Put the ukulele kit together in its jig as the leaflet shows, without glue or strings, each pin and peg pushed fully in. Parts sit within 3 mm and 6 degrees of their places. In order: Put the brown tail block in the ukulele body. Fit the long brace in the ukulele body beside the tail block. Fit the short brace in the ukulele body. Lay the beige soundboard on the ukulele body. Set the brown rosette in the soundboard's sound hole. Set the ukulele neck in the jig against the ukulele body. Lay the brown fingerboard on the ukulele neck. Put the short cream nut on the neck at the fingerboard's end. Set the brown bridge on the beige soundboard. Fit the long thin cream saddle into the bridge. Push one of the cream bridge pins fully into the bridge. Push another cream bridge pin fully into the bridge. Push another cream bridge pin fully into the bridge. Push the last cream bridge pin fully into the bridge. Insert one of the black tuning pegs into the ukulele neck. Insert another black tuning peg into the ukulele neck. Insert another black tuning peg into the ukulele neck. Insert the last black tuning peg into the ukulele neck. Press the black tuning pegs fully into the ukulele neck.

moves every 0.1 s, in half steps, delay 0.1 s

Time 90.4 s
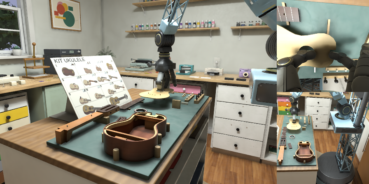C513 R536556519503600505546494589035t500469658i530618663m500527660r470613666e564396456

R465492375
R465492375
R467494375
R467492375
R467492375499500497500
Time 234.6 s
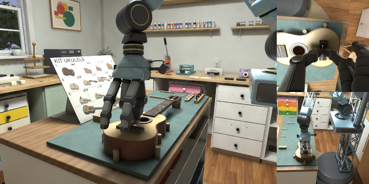C513 R498548384501599485454488412000t500487675i530595676m500508678r470595676e560397441

R497506501
R496506500501500498500
R497506501499500497500
hold
R496504504
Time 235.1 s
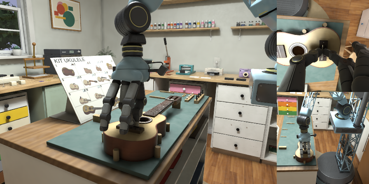C513 R498549384502599486454488412000t500487675i530595676m500508678r470595676e559398441

hold
R497506501503500504500
R500506500504500509500
R503504499505500512500
R503504499504500509500
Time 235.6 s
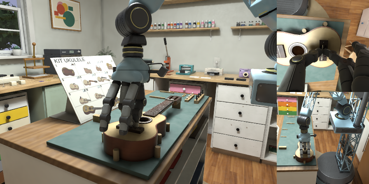C513 R497549384499599487454488412000t500487675i530595676m500508678r470595676e559398440

hold
hold
R497504501502498501500
hold
hold
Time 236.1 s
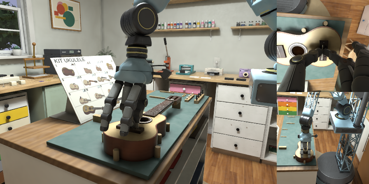C513 R498550384495599489455488412000t500487675i530595676m500508678r470595676e561396437

Rt500505498m500492497
Rt500502499m500497499
Rt500499500m500501500
hold
Rt500499500m500501500
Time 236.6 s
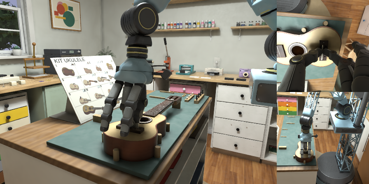C513 R498550384495599489455488411000t500486675i530595676m500509678r470595676e561396436

Rt500499500
Rt500497500m500502500
R499502502t500494500i500508496m500507500r500509496
Ri500518490m500507500r500519490
Ri500520488r500520489
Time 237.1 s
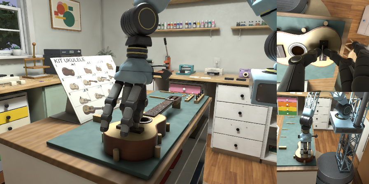C513 R498550384495599489455488411005t500483675i530596675m500512678r470596676e561396436

Rt500499501i500519488r500517488
Rt500501501i500513490r500512490
Ri500509493r500509492
Rt500501500r500507495
Ri500503498r500504497
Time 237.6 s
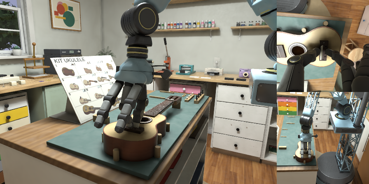C513 R498550384495599489455488411013t500480676i530622659m500517678r470621660e561396436

hold
hold
Rt500501500m500499500
Rt500504500m500496500
Rt500505500i500502498m500495500
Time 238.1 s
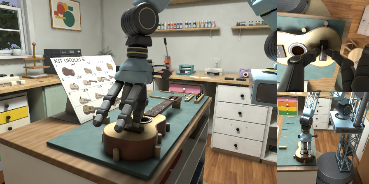C513 R498550384495599489455488411013t500481676i530623659m500517678r470624657e561396436

Rt500505500m500495500
Rt500505500m500495500
Rt500505500m500495500
Rt500505500m500495500
Rt500501499m500497498
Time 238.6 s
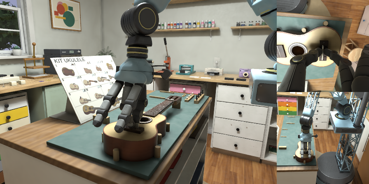C513 R498550384495599489455488411001t500487676i530622659m500511679r470624657e561396436

Rt500503498i500500499m500493496r500496503
Rt500506496i500496503m500488494r500493506
Rt500507497i500492506r500493506
Rt500507497i500493505r500492506
Ri500496503r500492506
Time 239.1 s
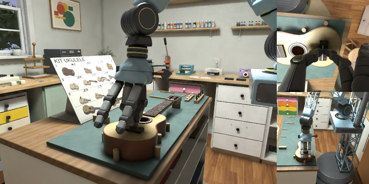C513 R498550384495599489455488411000t500488675i530615666m500509678r470619662e561396436

Ri500499501r500492506
R496502503497500492500r500492505
R494500504496500482500i500501499r500492505
R493500505495500484500r500492505
R494500504496500491500r500492505
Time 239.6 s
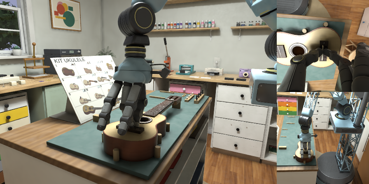C513 R498549384500599488455489412000t500488675i530608670m500509678r470607670e559398439

Ri500497502r500492504
Ri500495503r500495502
hold
R500504500i500498501r500497501
Ri500498501
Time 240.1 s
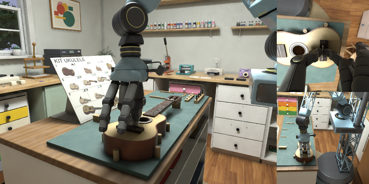C513 R497549384504599486454490412000t500488675i530604672m500509678r470598675e558399441

R499506502
R497508501
Ri500498501
R497506501
R496506503502500501500
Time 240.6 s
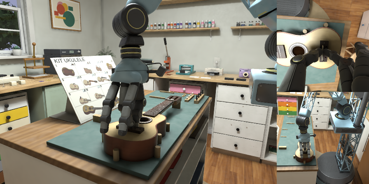C513 R498550384504599486454490412000t500488675i530602673m500509677r470595676e557399441

R499502502500500500500
Ri500498501
hold
R497504501
hold
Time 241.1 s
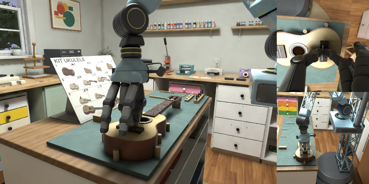C513 R498550384504599486454489412000t500488675i530600675m500509677r470595676e557399441

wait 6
R496504503
hold
hold
hold
R497504501
Rt500504499m500495498
R496502500t500501500m500499500
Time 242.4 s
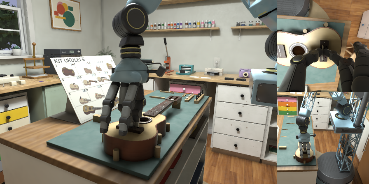C513 R497550384504599486454489412000t500488675i530600675m500509677r470595676e557399441

Rt500499500m500501500
hold
Rt500499499m500501499
Rt500498500
Rt500495500m500504500
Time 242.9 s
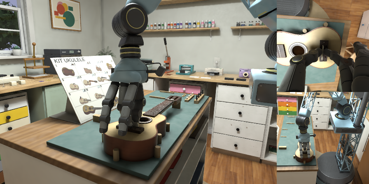C513 R497550384504599486454489412002t500486675i530600675m500511678r470595676e557400441

Rm500504500
Rt500497500i500507496r500508496
Ri500515491m500502500r500516491
Ri500515490r500517490
Rt500499500i500513491r500516490
